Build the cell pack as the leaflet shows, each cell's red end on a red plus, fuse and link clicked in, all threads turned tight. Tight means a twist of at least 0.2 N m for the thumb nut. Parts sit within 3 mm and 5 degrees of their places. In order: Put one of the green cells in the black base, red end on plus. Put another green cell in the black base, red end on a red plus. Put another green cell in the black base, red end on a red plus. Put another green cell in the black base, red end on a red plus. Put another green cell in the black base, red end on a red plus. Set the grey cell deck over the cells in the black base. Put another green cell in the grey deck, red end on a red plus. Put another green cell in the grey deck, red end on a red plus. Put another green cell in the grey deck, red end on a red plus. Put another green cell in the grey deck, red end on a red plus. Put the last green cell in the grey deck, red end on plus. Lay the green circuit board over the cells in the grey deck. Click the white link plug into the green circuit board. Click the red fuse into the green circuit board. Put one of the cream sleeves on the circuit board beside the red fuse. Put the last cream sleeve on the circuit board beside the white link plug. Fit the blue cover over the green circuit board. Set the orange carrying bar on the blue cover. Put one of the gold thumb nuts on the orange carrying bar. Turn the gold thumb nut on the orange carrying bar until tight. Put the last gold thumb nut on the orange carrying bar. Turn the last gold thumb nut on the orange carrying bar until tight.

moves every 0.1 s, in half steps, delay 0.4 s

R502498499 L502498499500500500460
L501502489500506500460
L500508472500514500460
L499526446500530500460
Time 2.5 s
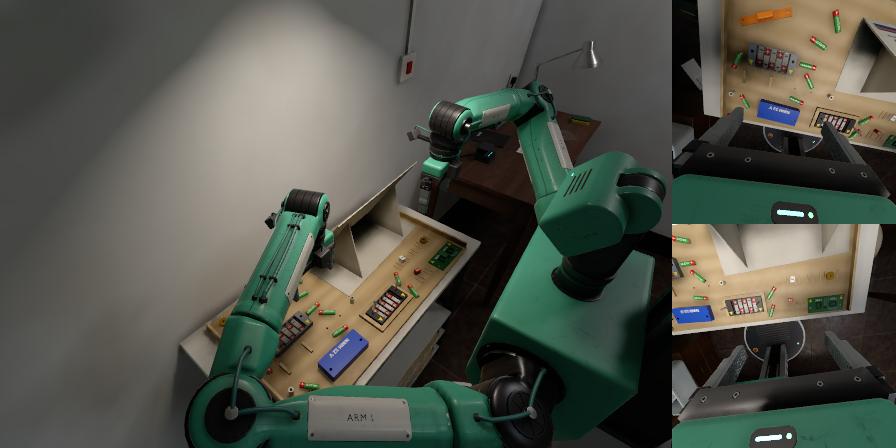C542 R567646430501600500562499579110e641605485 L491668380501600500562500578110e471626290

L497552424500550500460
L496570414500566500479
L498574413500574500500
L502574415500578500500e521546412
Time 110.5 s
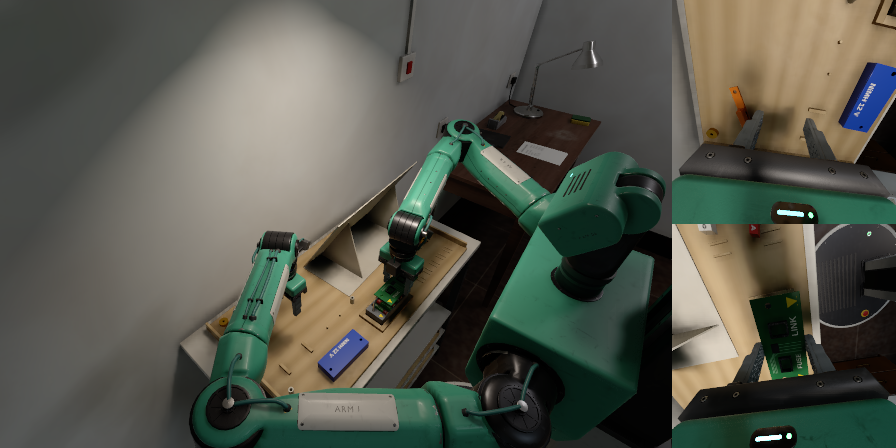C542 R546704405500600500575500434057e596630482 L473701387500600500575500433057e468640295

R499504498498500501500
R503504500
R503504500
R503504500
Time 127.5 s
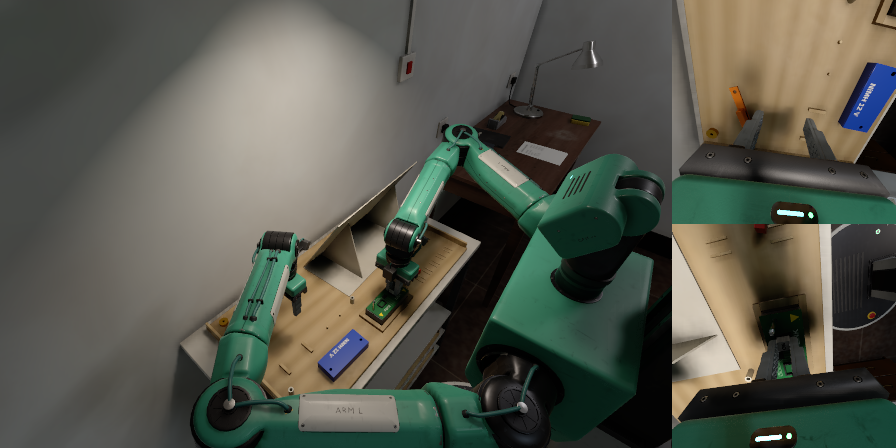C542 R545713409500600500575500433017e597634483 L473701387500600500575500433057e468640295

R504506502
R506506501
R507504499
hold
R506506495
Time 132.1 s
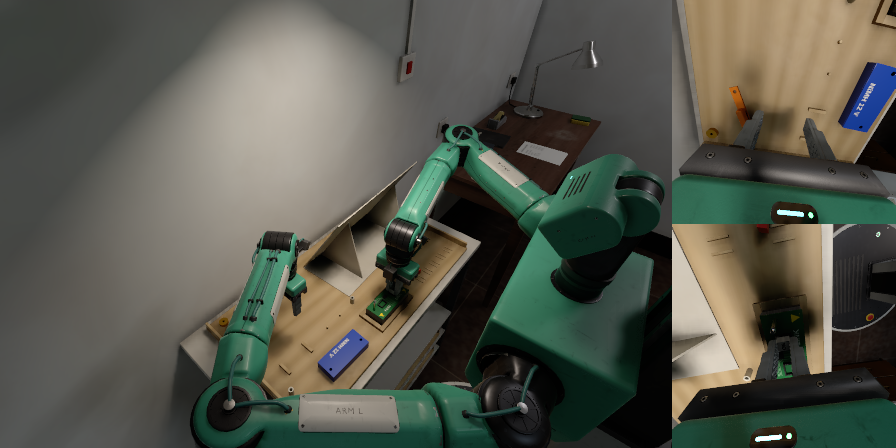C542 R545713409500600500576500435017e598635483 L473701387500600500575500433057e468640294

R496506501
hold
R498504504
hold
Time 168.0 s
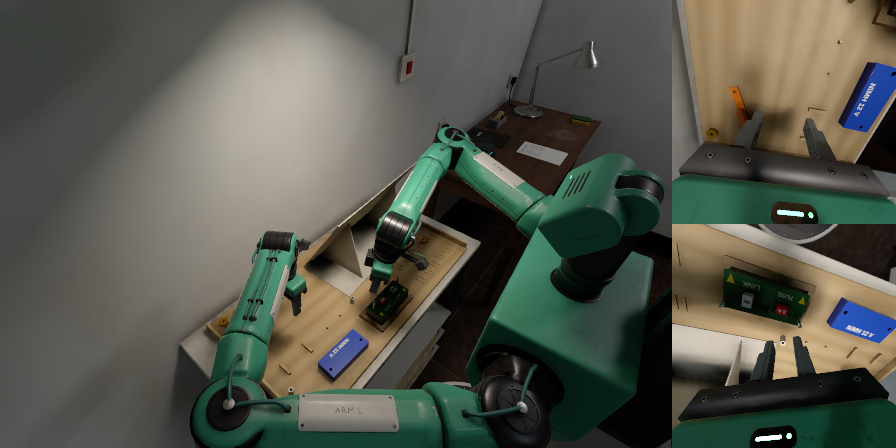C542 R528701403484599503483500402026e589635478 L473701387500600500575500433057e468640295

hold
hold
R503498500
R502500499
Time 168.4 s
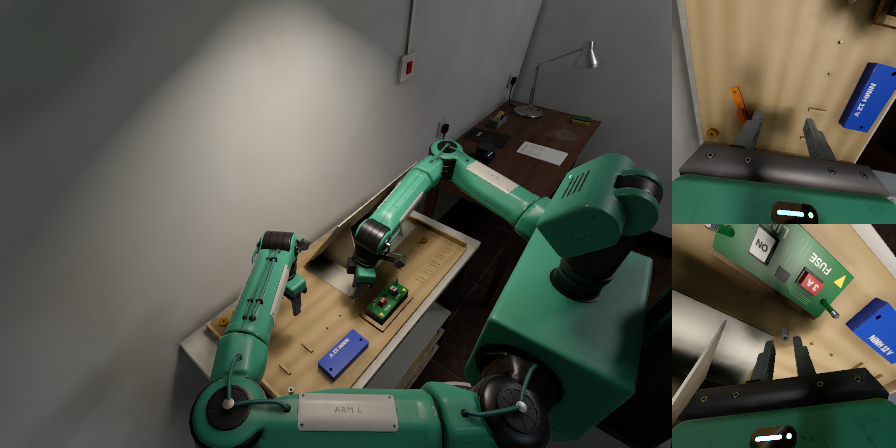C542 R518714409484599499505500400026e588645479 L473701387500600500575500433057e468640294

R499512498
R497522497
R496528498e488512492
R496526498
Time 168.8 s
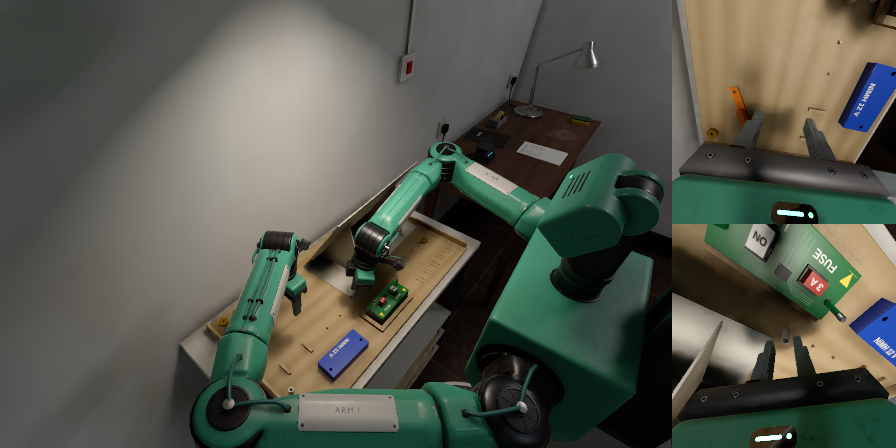C542 R517716409483598499505500400026e588646479 L473701387500600500575500433057e468640294

R499516498
hold
hold
R503498500
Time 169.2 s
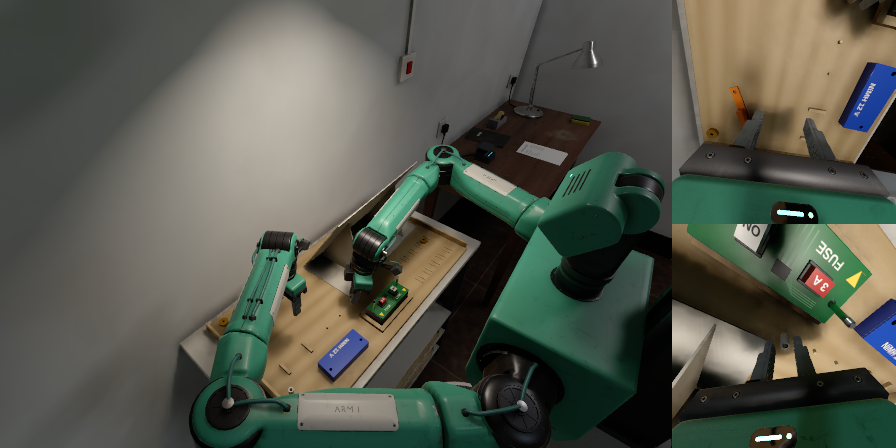C542 R516721409483598499505500400026e586648478 L473701387500600500575500433057e468640294

R503498500500500500483
hold
hold
hold
hold
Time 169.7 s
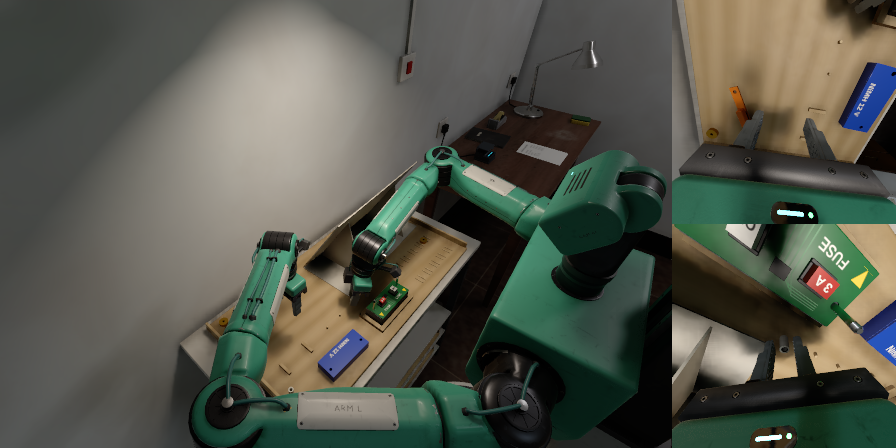C542 R516723408483598499505500400026e586649478 L473701387500600500575500433057e468639295

R503500500500500500496
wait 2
R507482496500498500500
R516462492500492500500
R528436484500476500500
R541420474502460499500
R547414466502450499500
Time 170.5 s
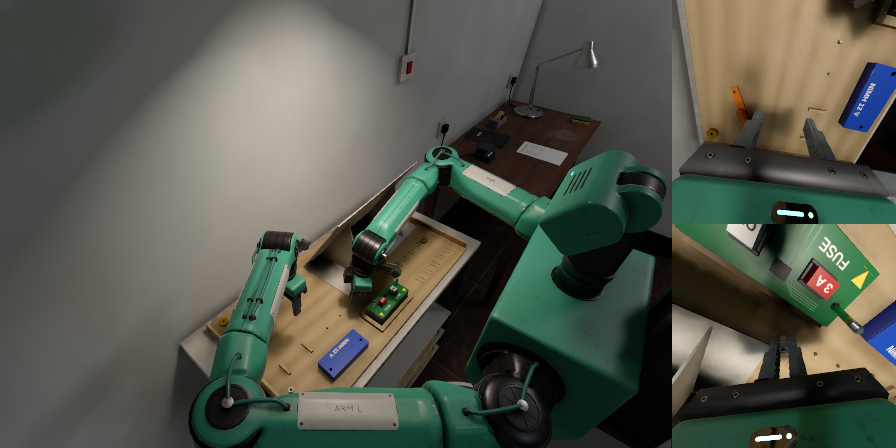C542 R516723408483598499505500400012e586649478 L473701387500600500575500433057e468639294

R548422460500446500500
R542444463500456500500
R534466466500470500500
R524494475500482500500
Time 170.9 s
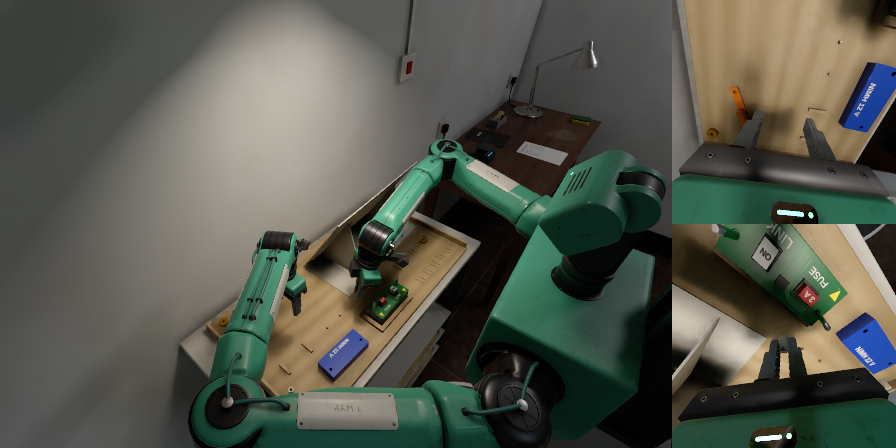C542 R521711405483599497521500402012e588643479 L473701387500600500575500433057e468639294

R513512484498488501500
R505514493e499504498
Re499500498
R502498499500500500500
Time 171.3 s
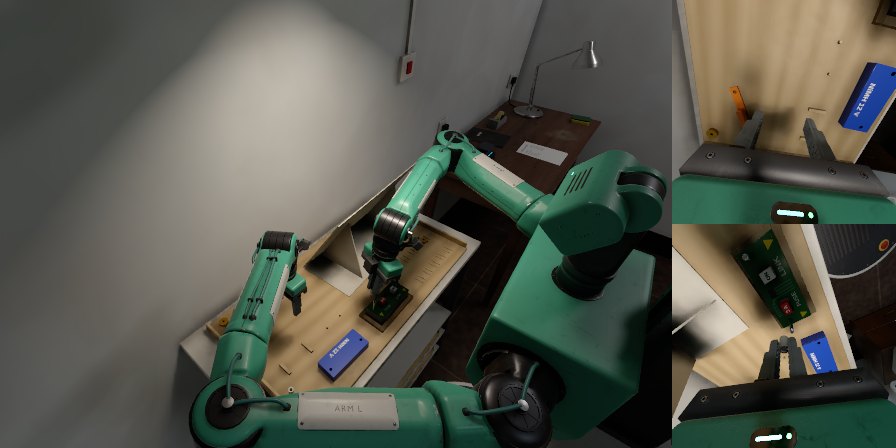C542 R529699398485599492549501413012e590637479 L473701387500600500575500433057e468639295

hold
R503500500
R503504500
R503508500
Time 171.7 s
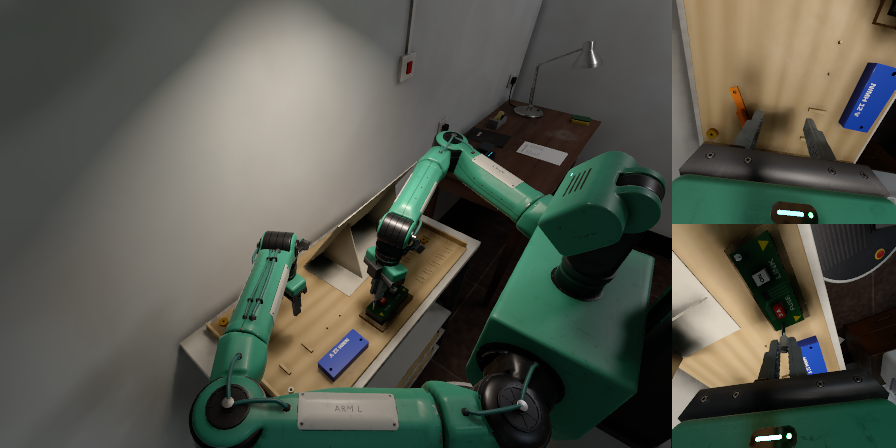C542 R531701395485598490555500417012e589637479 L473701387500600500575500433057e468640295

R503510500
R502510499
R502510499
R503510500
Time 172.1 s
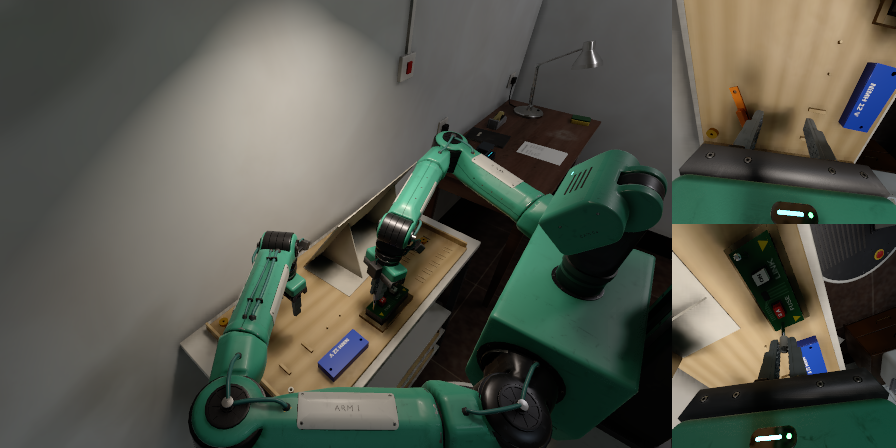C542 R531701395485598490555500417012e589637479 L473701387500600500575500433057e468639295

R503512500
R503510500
hold
hold
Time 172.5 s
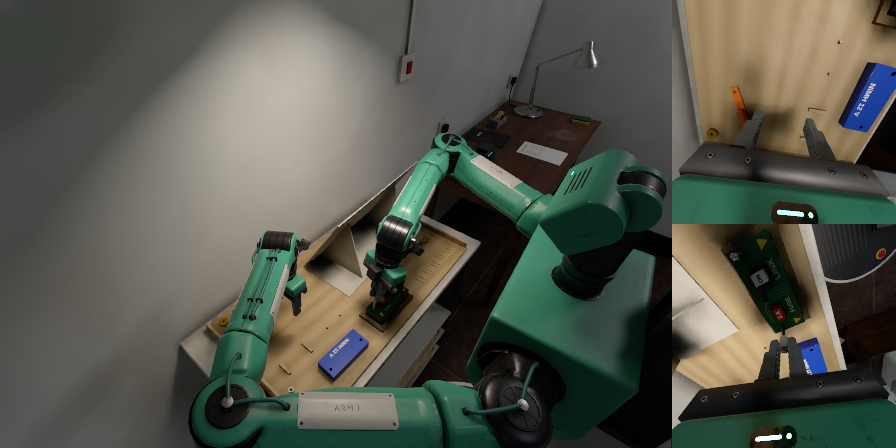C542 R531703395485598490555500417012e589639479 L473701387500600500575500433057e468639295

hold
R503512500
R503528500
R503536500
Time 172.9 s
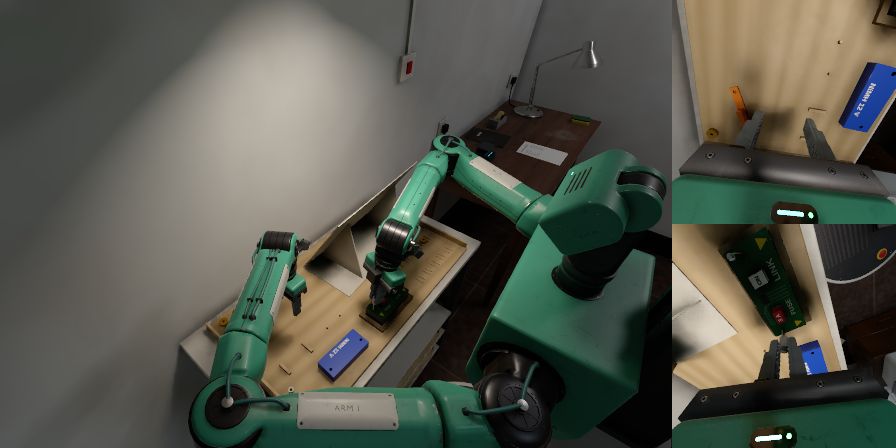C542 R531705395485598490555500417012e588640479 L473701387500600500575500433057e468639295

R503532500
R503518500
R503506500
hold
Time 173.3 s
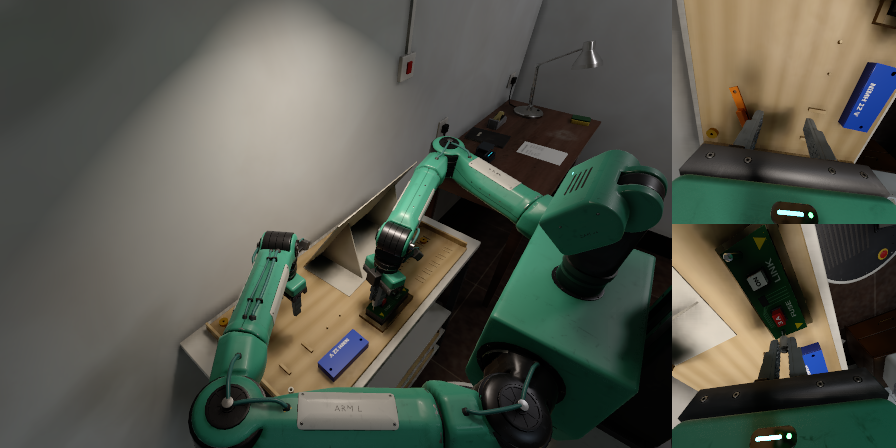C542 R531708395485598490556500417012e588642479 L473701387500600500575500433057e468639295

hold
R503498500
hold
hold
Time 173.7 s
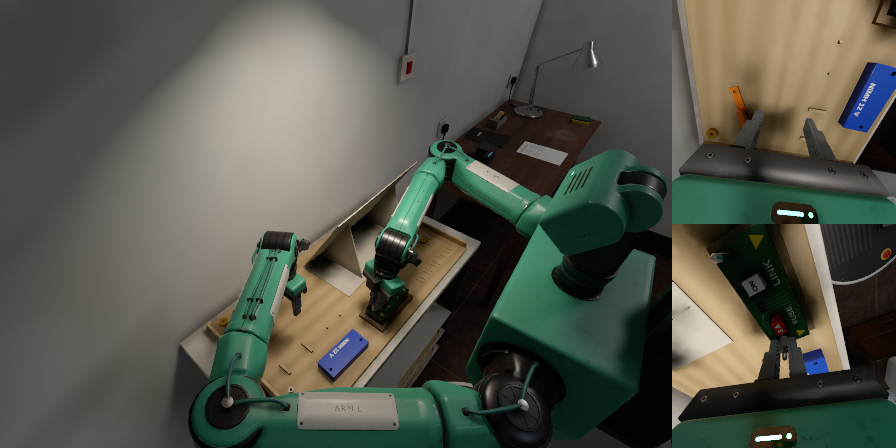C542 R531713395485598490556500417012e588645479 L473701387500600500575500433057e468639295

hold
R503498500500500500512
hold
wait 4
R504478502 L503494482500500500469
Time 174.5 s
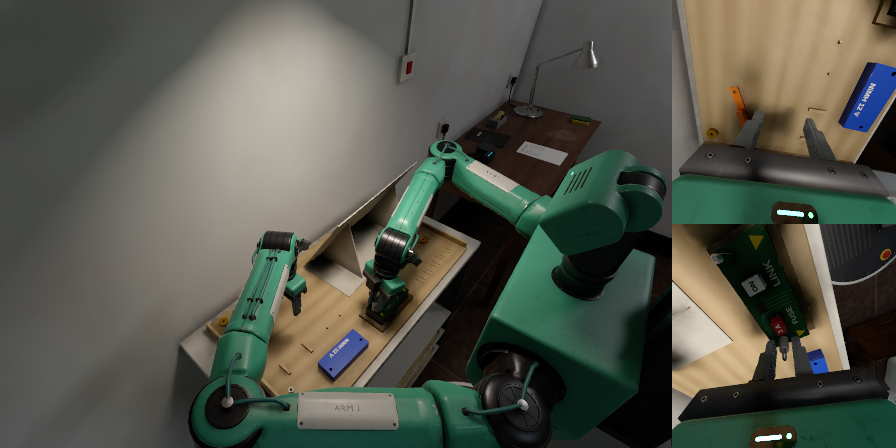C542 R531713395485598490556500417024e588645479 L473701387500600500575500433057e468639295

R509456505 L504494461
R521436516 L506508430
R535428526 L507528403
R551440543 L505542384500498500500
R566464557 L504544380e529522385
R580484574500500497500 L513540378
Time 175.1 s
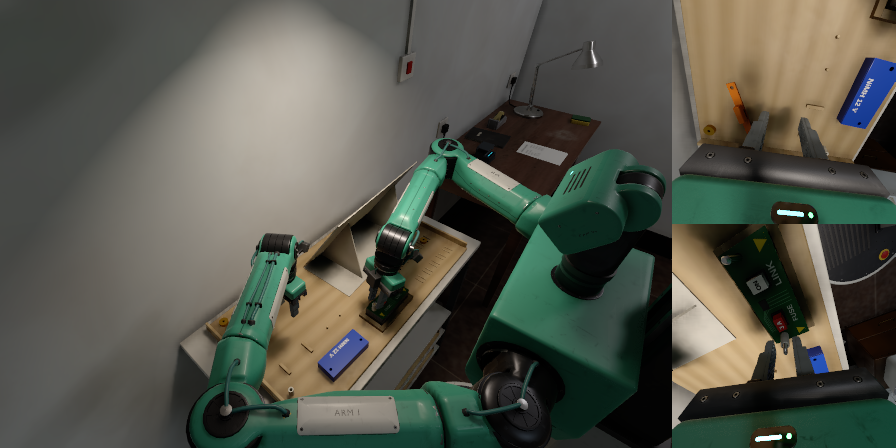C542 R531710396485598490555500417024e589642479 L473700385500600500575500433043e468639290

R586496585502500496500e618502545 L522532388
R585506593505500493500e623504538 L521532415
R582510596506500492500e624512530 L515528446
R579512601507500489500e626516523 L508518475
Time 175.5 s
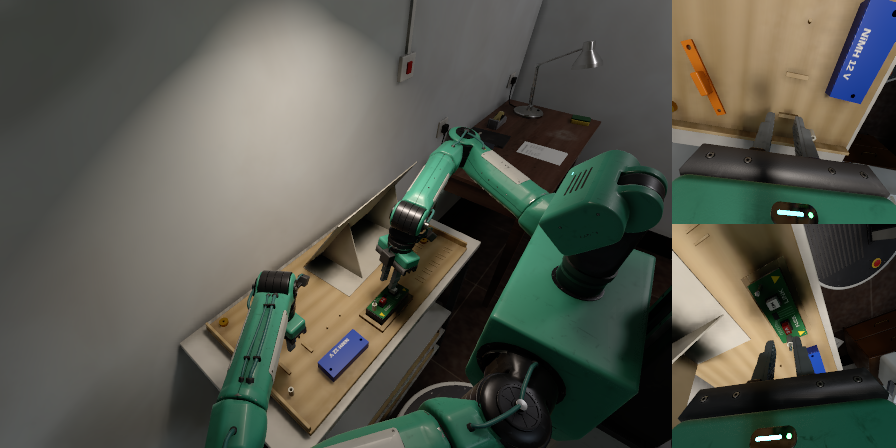C542 R539697402485598490555500417024e602637487 L474707364500600501575500434026e473644268

R579510604507500489500e624514511 L502506493
R576508603508500488500e619516505
R573504603509500490500e615518498
R570504600508500491500e612516490
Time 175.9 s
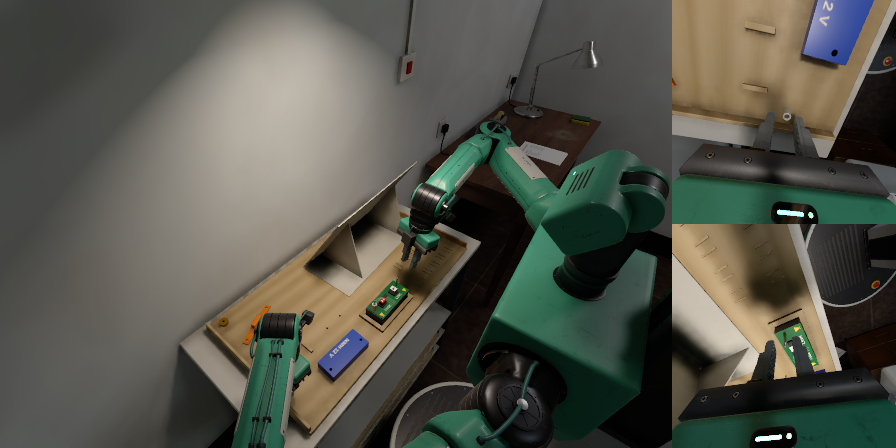C542 R556697420488599492555500417024e629638495 L477714343500600501575501434026e481648250

R565504594505500493500e601516484
R549508574503500495500e574514485
R534512550
R515508524 L502500499
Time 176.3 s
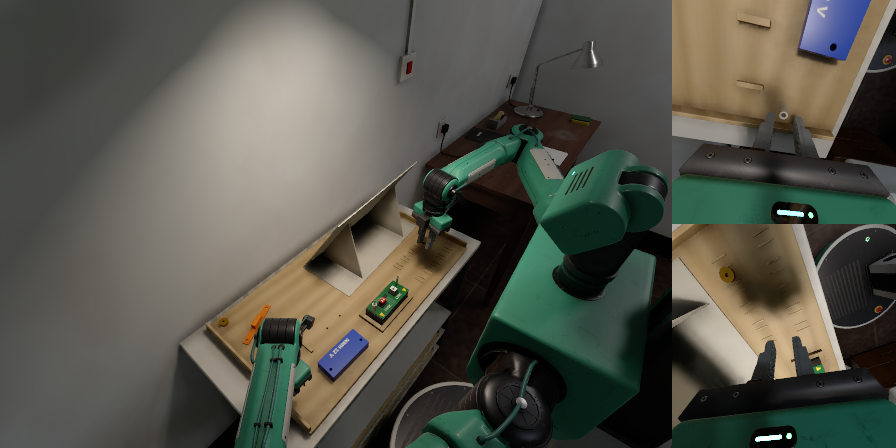C542 R574699445496600498556500417024e655641496 L477716341500600500575500434026e481649249

hold
hold
R502500499
hold
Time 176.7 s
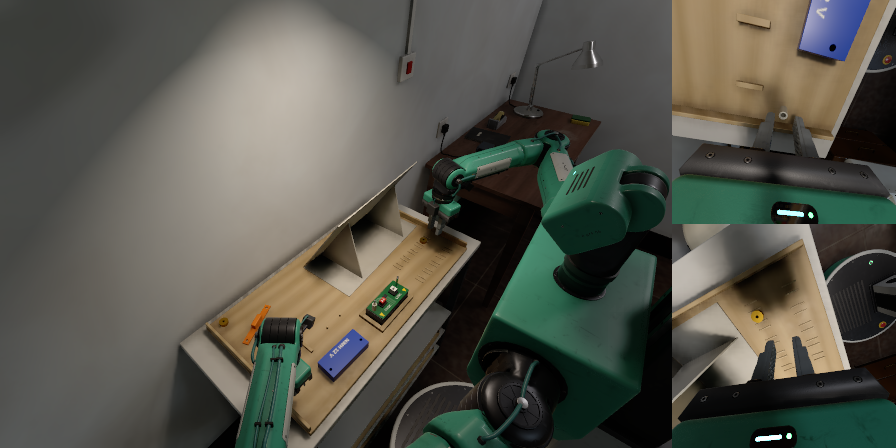C542 R585701461500600499556500417024e673644493 L478716341500600500575500434026e481649249

hold
hold
L503498500
hold
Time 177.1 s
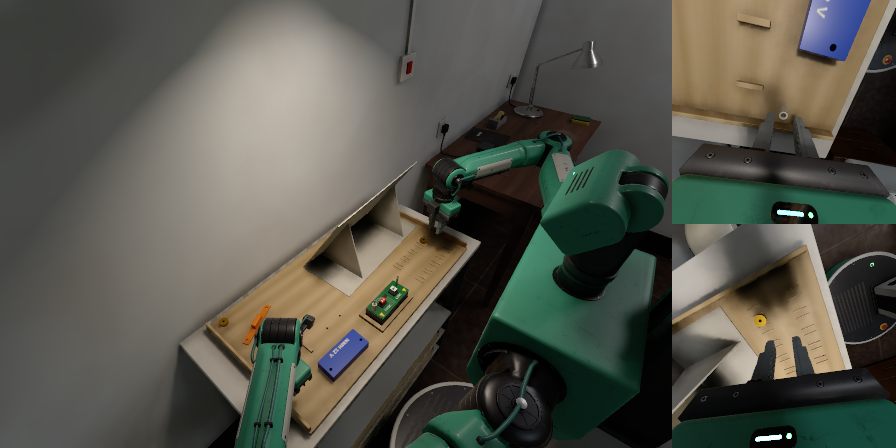C542 R585701462500600500556500417024e674645493 L478716341500600500575500434026e481648249

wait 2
L500512500
L500526500
L502532499
L502528499
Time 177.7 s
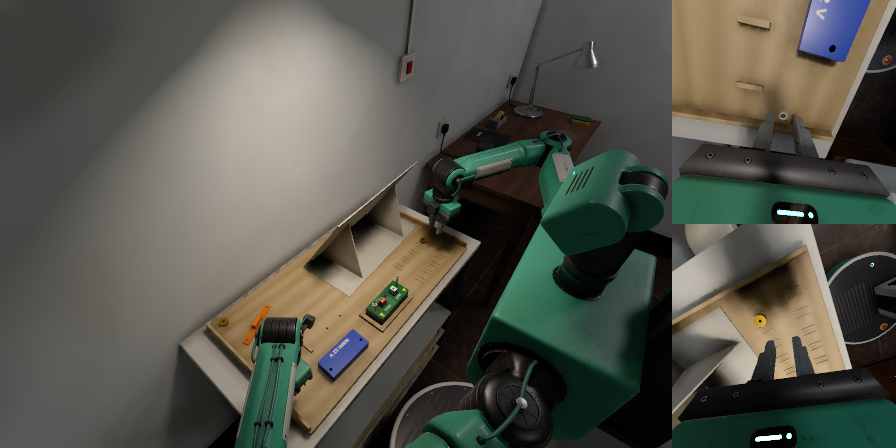C542 R586701462500600500556500417024e674645493 L478716341500600500575500434026e481648249

R502498499 L502516499
hold
hold
hold
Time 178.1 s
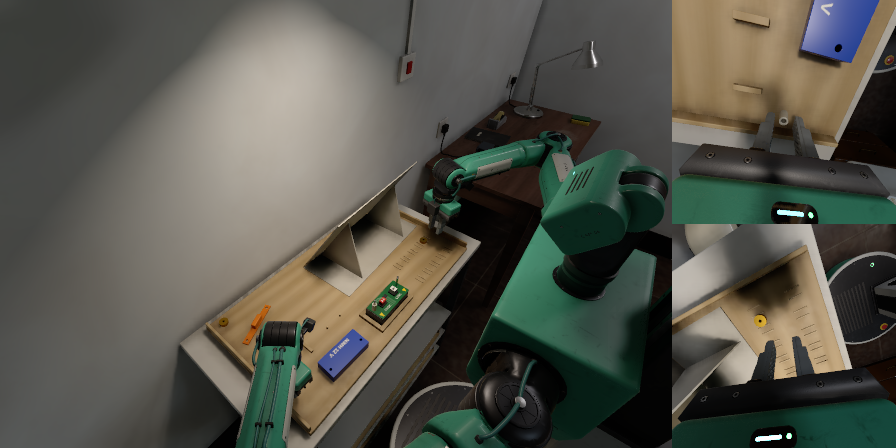C542 R585701462500600500556500417024e674645493 L478720341500600500575500434026e481650250

L502498499500500500483
hold
hold
L500500500500500500496
